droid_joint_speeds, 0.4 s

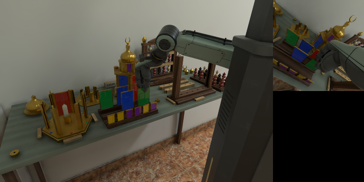R joints -77 -17 118 -25 -74 42, 226 342 110, 0 0 -100, 81 59 0, 0, tips 20 46 148, 30 65 150, 9 64 150, -13 49 72. Torso joints 753. Base. Camera -457 284 423, 89 12 -43, 13 -99 -1

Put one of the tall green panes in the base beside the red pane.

[-0.06, 0.00, 0.38, 0.05, -0.33, -0.18, 1.00, -0.002, -0.002, 0.004, 0.000, 0.000, 0.000, 0.000, 0.000, 0.000, 0.000, 0.002, -0.005, 0.000, 0.000, 0.000, 0.000]
